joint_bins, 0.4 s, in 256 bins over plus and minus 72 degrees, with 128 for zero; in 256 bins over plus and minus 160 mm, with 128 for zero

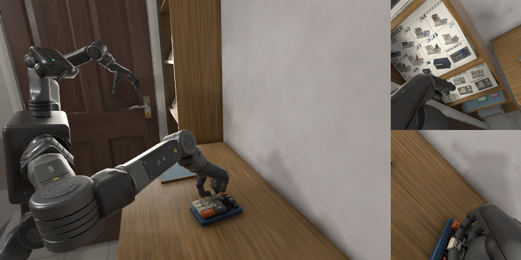R joints 128 86 -115 117 71 -63 40, 469 -406 36, 0 0 -100, 100 -8 0, 6, tips 18 32 107, 18 60 108, 7 45 62, -10 42 56, -22 42 51. L joints 5 128 43 110 115 -77 42, 406 273 310, 0 0 -100, -100 0 0, 96, tips 15 12 123, 21 -106 124, 4 -106 125, -13 -107 122, -28 -104 102. Torso joints 191. Base. Camera 118 -959 451, 46 84 -29, 87 -49 -5

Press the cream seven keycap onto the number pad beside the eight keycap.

126 128 127 129 126 130 129 0 128 128 128 128 128 128 128 128 128 128 128 128 128 128 128 128 128 128 128 128 128 128 255 128 128 128 128 128 128 128 128 128 128 128 128 128 128 128 128 128 128 128
